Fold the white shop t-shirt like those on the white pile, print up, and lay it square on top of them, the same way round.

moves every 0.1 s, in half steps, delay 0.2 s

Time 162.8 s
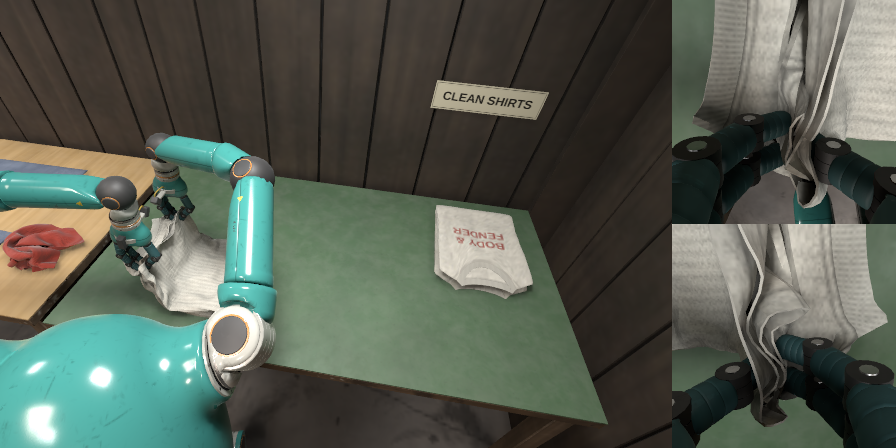C543 R392677438488599502401488511002t500484644i512503647m488503647e462613399 L386678391488599502599512489002t500515645i512497647m488496647e319619380

R535466498500502506500 L534466497500502506500
R537466497500502506500 L534466497500502506500
R535466498500502506500 L534466497500502506500
R537464500500502506500 L533466499500502506500e546462495
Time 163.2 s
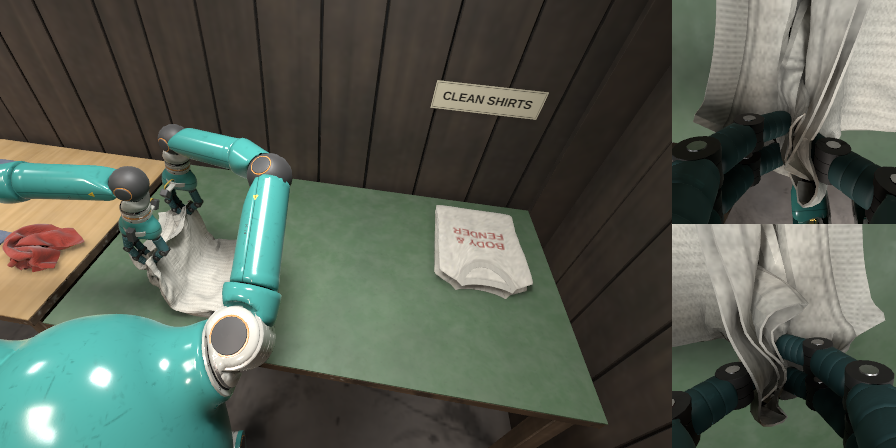C543 R400669437483599502402483512002t500484644i512503647m488503647e474609397 L394669391484599502598516488002t500515645i512497647m488496647e330614382

R537464500500502506500 L533464499500502506500e543450486
R537464500500502506500 L534462500502502507500e546460489
R537464500500502506500 L533462501502502507500e545474493
R537464503500502506500 L533464501500502506500e545478493
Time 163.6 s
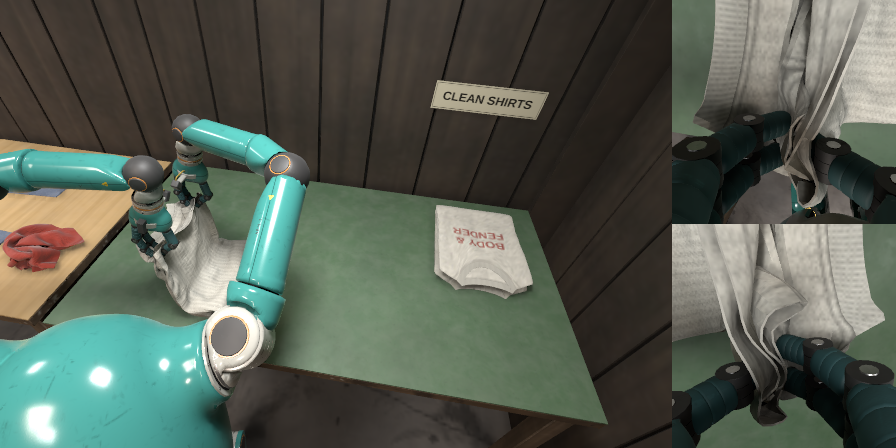C543 R408661437479598503403479514001t500484644i512503647m488503647e483606394 L402661391479598503597521487002t500515645i512497647m488496647e340605380

R536462501500502506500 L533462501500502506500e546468486
R538460501502504507500 L533462501502504507500e549460479
R541460501501504508500 L533460501502504507500e551466480
R544460503501504508500 L534460503501504508500
